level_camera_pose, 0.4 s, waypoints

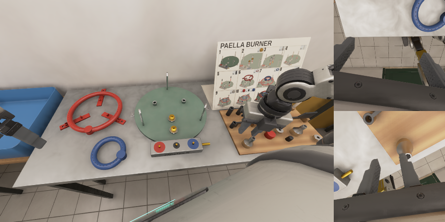R 290 396 223, 0 100 0, 97 0 -25, 33. L -358 275 132, 0 100 0, 99 0 -14, 110. Base. Head -22 52. Camera 1340, 0 78 62, 100 0 0
R572599306500600500597500475033 L410569283500600500599500486110 B500500500 E500500

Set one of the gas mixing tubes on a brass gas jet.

R580600302500600500597500476033 L411569283501600500599499487110 E501500
